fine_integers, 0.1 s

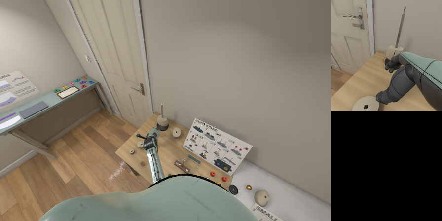R 472 397 120, 4 48 -88, 100 -6 1, 81, tips 19 6 149, 30 106 150, 8 106 150, -14 48 79. Base. Head 28 48. Camera 100 37 991, 59 32 -74, 47 -88 0
47208,39686,12038,-20037,-18928,-5245,8127,1937,597,14883,3037,10643,15002,831,10624,14971,-1357,4816,7937,0,0,0,4921,8336

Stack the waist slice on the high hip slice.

43871,40147,10874,-18283,-20166,-4783,8298,1945,475,14878,3032,10766,14999,834,10701,14970,-1358,4820,8026,9,0,-1,4921,8336
